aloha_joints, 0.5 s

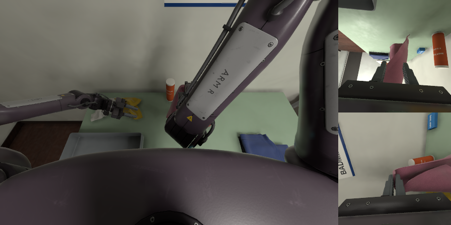R joints 135 -14 -129 140 -84 -39 158, 446 -76 477, 91 1 -41, -41 -1 -91, 4. L joints 80 66 -122 93 -20 42 36, 433 204 259, 0 -82 -57, 100 0 0, 40. Torso joints 944. Base. Head 0 62. Camera 120 3 855, 47 0 -88, 0 -100 0
[1.398, 1.153, -2.122, 1.632, -0.346, 0.731, 0.635, 0.36, 2.362, -0.240, -2.250, 2.437, -1.464, -0.673, 2.752, 0.04, 0.944, 0.000, 0.000, 0.000, 0.001, 1.082]

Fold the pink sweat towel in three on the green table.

[1.398, 1.153, -2.122, 1.632, -0.346, 0.730, 0.635, 0.36, 2.361, -0.244, -2.251, 2.437, -1.468, -0.674, 2.759, 0.00, 0.944, 0.000, 0.000, 0.000, 0.000, 1.082]
